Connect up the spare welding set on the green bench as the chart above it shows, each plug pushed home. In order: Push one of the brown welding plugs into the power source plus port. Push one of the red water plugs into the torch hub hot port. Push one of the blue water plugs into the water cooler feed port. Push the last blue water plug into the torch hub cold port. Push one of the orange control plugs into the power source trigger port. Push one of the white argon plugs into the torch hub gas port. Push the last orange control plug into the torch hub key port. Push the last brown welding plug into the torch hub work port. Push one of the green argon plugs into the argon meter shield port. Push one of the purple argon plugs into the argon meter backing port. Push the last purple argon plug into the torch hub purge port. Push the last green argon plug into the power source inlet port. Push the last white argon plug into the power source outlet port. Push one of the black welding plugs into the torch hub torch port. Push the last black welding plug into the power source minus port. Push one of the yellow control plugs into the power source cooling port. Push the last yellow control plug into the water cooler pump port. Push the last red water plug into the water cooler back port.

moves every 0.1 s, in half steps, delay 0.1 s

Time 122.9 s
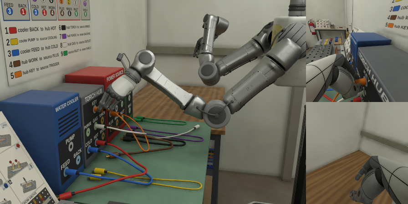C516 R566555710459591488479503598018t515527634i516575636m507547580r489543571e574572639 L453580509442580516522497598002t517462633i517434635m507452567r489453560e561589521

Lt505462481
Lt505462481
Lt505462481
Lt503469486i506532484
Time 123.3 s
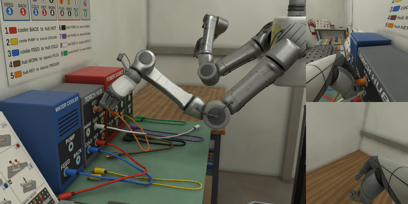C516 R566555710459591488479503598018t515527634i516575636m507547580r489543571e574572639 L454580509442580516522497598003t516462634i517434635m507452567r489453560e561589521

Lt501488496i502513496
Lt500501500i500499500
hold
L500500502
Lt500500499i500500499
Lt500502500i500498500
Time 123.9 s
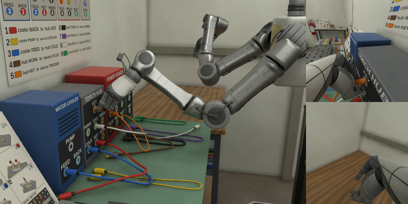C516 R565555710459591488479503598018t515527634i516575636m507547580r489543571e574571639 L453580509442580516522497598006t516464634i517432636m507452567r489453560e561589521

L502498500t499508500i500494500m500500502r500501503
Lt498509501i499493500m500501508r500501505
Lt499506501i499496500m500500508r500501506
L506494499t500499501i500502500m499501510r500503509
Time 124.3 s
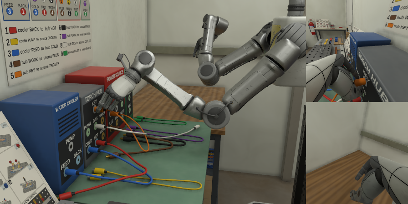C516 R566555710459591488479503598018t515527634i516575636m507547580r489543571e574571639 L453580509442580516522497598016t515472634i516425635m507453572r489454564e561589521

L524474497500498500500t501493499i501506499r500502506
L544452496500492500500t500498500i500501500r500501504
L551454505500480500500t500498500i500501500r500500501
L547472515500470500500t501492498i501508498m500500499r500500499
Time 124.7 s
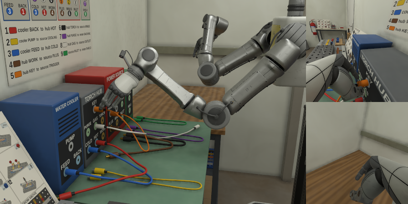C516 R566555710459591489479503598018t515527634i516575636m507547580r489543571e574571639 L460574509441580512515497599012t515469634i517427635m506453580r489456571e561589523

L538488523500464500500t500501500i500501500m500500501r500501500e493492533
L532494526500462498500i499500500r500500501
L530498524500460498500r500500501
L530500524500462500500
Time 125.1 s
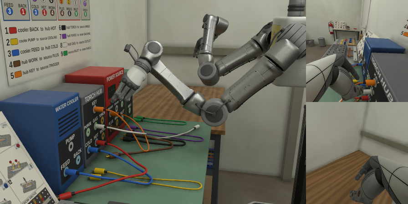C516 R565555710459591488479503598018t515527634i516575636m507547580r489543571e574572639 L466572512440580498492497600010t515468634i517430635m506453580r489457571e560588531

L528512524500462500500
L526528525500464498500
L519558518498474498500
L511588508500486500500
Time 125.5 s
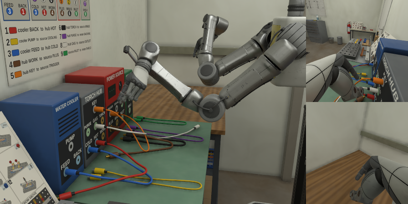C516 R566555710459591488479503598018t515527634i516575636m507547580r489543571e574572639 L472577517443580483467497594011t515469634i516430635m507453581r489457572e562588538

L506606501500492500500
L506608501e536530497
L507606503500496500500e532526495
L507600503
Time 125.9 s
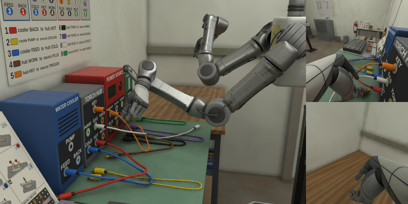C516 R566555710459591488479503598018t515527634i516575636m507547580r489543571e574571639 L473599517444580479462498592011t515469634i516430635m507453581r489457572e570594538

L505566503
L504524499
hold
hold
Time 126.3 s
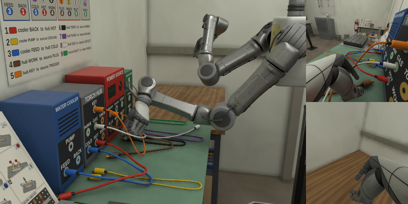C516 R566555710459591488479503598018t515527634i516575636m507547580r489543571e574571639 L473610518444580478461497592011t515469634i516430635m507453581r489457572e572597538

L502498500500498500500m500499500
hold
L489508494
L461526481500496500500
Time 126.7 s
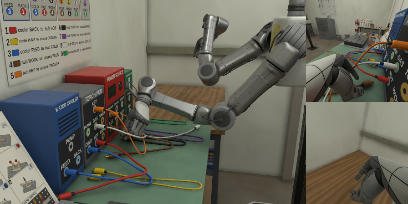C516 R566555710459591488479503598018t515527634i516575636m507547580r489543571e574571639 L473610518444580478460498592012t515470634i516430635m507453580r489457572e572596538

L447538471
L457540468
L479536469502500500500
L500530470i500500501
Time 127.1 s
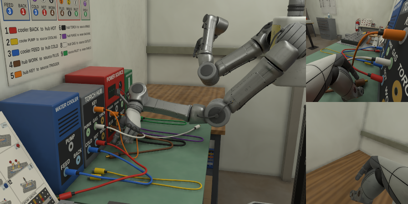C516 R565555710459591488479503598018t515527634i516575636m507547580r489543571e574571639 L464619511445580476458498591012t515470634i516430635m507453580r489457572e565592535

L509528477i500499501
L508528485500500502500
L505522493
L502512498m500501500
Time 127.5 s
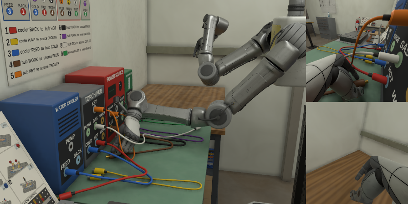C516 R566555710459591488479503598018t515527634i516575636m507547580r489543571e574571639 L465624508445580476458498591012t515470634i517429636m507453580r489457572e567593534

hold
Li499499499
hold
Lt500497500i500505500
Lt501495500i501504500
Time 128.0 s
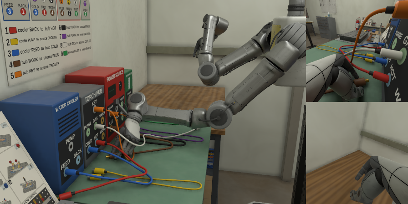C516 R566555710459591488479503598018t515527634i516575636m507547580r489543571e574571639 L465625508445580476458498591011t515469634i516430635m507453581r489457572e567593534

Li501504500
Lt500499500i500501500
Lt501486496i502515496m500499498r500500498
Lt503471489i505530488m500500497r500500497
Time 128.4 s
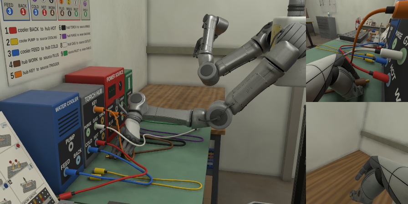C516 R566555710459591488479503598018t515527634i516575636m507547580r489543571e574571639 L465625508445580476458498591008t516467635i517432636m507454580r489457572e567593534

Lt504464484i507536482m500500496r500500497
L502498500t505459480i508539478m500500497r500500497
L504498514500510500500t505462482i508537480m500500497r500500497
L506496529500520500500t504469487i506530486m500500497r500500497
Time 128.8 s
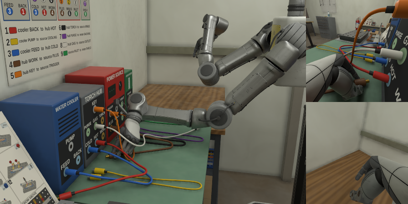C516 R565555710459591488479503598018t515527634i516575636m507547580r489543571e574571639 L465625509445580477458498591005t516465634i517435635m507453576r489457568e568594534

L509496537500524500500t502477492i504524491m500500497r500500497
L508496539500526502500t502480494i504520493m500500497r500499497
L507496537500526500500t502480494m500500497r500499497
L507492535500524500500t502479493i504521492m500500497r500499497e518516483
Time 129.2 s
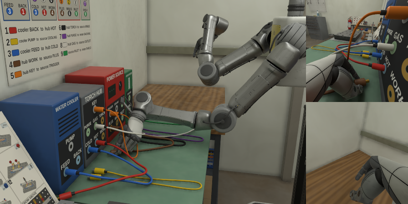C516 R566555710459591488479503598018t515527634i516575636m507547580r489543571e574571639 L466625518441580488477498597006t516466634i518434636m507453572r489456563e574599534

L516474524500516500500t502479493m500500497e510512474
L520454509t502477492i502523491m500499497r500499498e505506481
L517450504502512500500t503473490i503527489r500498499e506504485
L508458501502522498500t503473490m500499498e506506471
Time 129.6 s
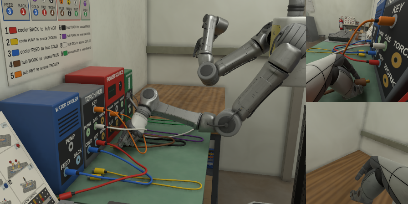C516 R565555710459591488479503598018t515527634i516575636m507547580r489543571e574571639 L468619521441580493485498599006t516465634i517434636m507452569r489455561e577601530

L502470498500528498500t502479493i502521492r500499499e503506451
L497478496500532498500t502477492i500523491e501504439
L495480497500534498500t503477492e502502445
L496482499499532496500t503473490i504527489e502500457
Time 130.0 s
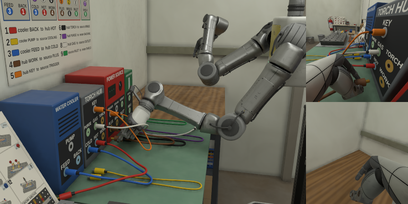C516 R566555710459591488479503598018t515527634i516575636m507547580r489543571e574571639 L468613522442581505506498600006t516466634i517434636m507452567r489453560e578602519

L482490503502526498500t504469487i506531486r500500501
L471502506502516498500t504465485i504534483
L477504505500508500500t505461482i503537480
L490500501t505458479i507541477
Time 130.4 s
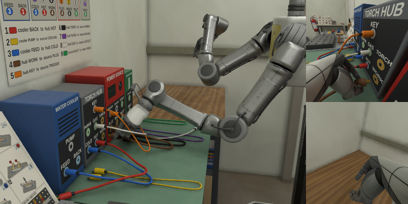C516 R566555710459591488479503598018t515527634i516575636m507547580r489543571e574571639 L464613523445582515521497598006t516466634i518435636m507452567r489453560e576601516

Lt506458479
Lt505458479
Lt505458479
Lt505458479
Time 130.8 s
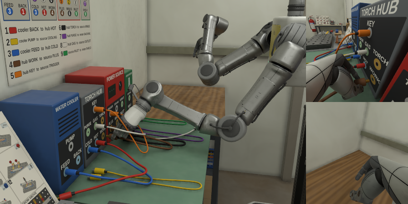C516 R566555710459591488479503598018t515527634i516575636m507547580r489543571e574571639 L463613523445582515522497598005t516465634i517435636m507452567r489453560e576601516

Lt505458479
Lt505458479
L496498501t505458479
L488498502t505458479
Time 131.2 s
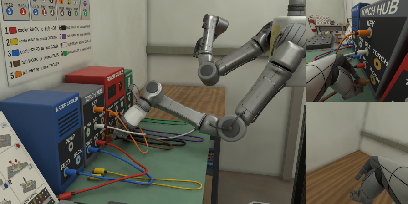C516 R566555710459591488479503598018t515527634i516575636m507547580r489543571e574571639 L463613523445582515522497598005t516465634i517435636m507452567r489453560e576601516

L484498502t505458479
L488498504t505458479
L492496503t505459480i508540478
L492496503t504466486i506534484r500500499
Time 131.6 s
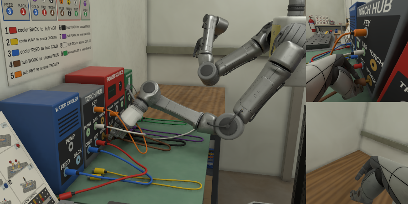C516 R565555710459591488479503598018t515527634i516575636m507547580r489543571e574571639 L460613524445582515522497598005t516465634i517435636m507452567r489453560e573599517

Lt503474491i504526490m500499499r500499498
Lt503475491r500499499
Lt503470489i504531487
L498496502500502500500t504467486i502536483m500500501r500501501
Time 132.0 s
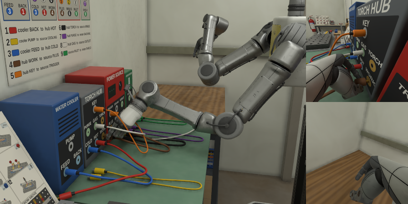C516 R565555710459591488479503598018t515527634i516575636m507547580r489543571e574571639 L459613523445582515521497598006t516464634i521434637m507451566r489452559e573599517

L501496504t504463483i503539480
Lt505459480i506542477
Lt506457478i508543475
Lt506457479
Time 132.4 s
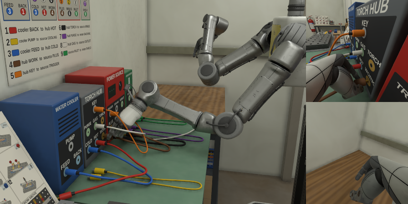C516 R566555710459591488479503598018t515527634i516575636m507547580r489543571e574571639 L459613524445582515522497597005t516464634i517434636m507451567r489453560e573599517

L496498503t506458479
L491496505t506458479i509543476
L487494506t506457479
L485496506t506457478
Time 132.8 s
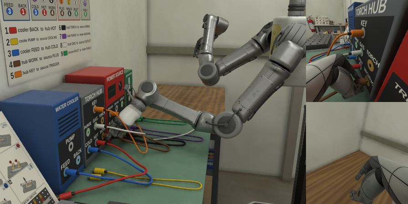C516 R566555710459591488479503598018t515527634i516575636m507547580r489543571e574571639 L458613524445582515522497597005t516464635i517434636m507451567r489453560e572598518

L482498505t506457478
L480498505t506457478
L480498505t506457479
L486498504t506457479
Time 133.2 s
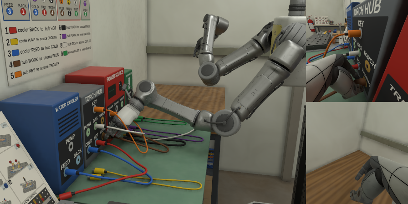C516 R566555710459591488479503598018t515527634i516575636m507547580r489543571e574571639 L456613524445582515522497597005t516464635i517434636m507451567r489453560e570597518

L492498503t506457478
L498498500t506457478
L500498500t506457478
Lt506457479
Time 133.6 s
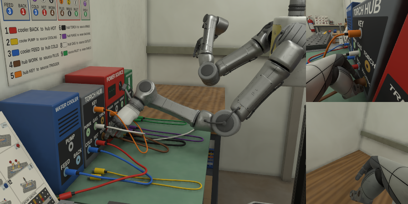C516 R565555710459591488479503598018t515527634i516575636m507547580r489543571e574572639 L456613524445582515522497597005t516464635i517434636m507451567r489453560e571597518

Lt506458479
Lt505458479
Lt505460481i509542478
Lt502479493i504522492
Lt500499500i500500501
Lt500501500i500499500
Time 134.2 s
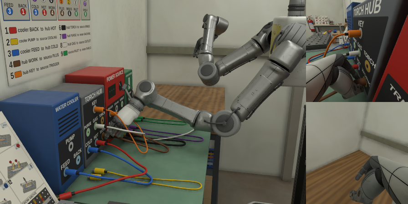C516 R566555710459591488479503598018t515527634i516575636m507547580r489543571e574571639 L456613524445582515522497597007t516465635i517433637m507451567r489453560e571597518

hold
Li500500499
Lt500501499i500499499
L504498499t499504499i499496499m500501501r500501501
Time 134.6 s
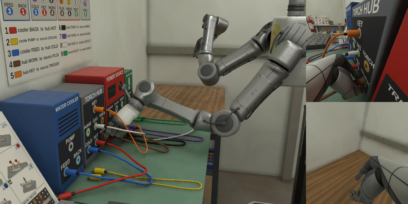C516 R565555710459591488479503598018t515527634i516575636m507547580r489543571e574571639 L456613525445582515522497597010t516467635i516431636m507451567r489453560e570597518

Lt499507499i500493499m500502504r500502505
Lt499507500m500502508r500501506
Lt499504500i500497500m500501505r500501506
Lt500501500m500500507r500501506
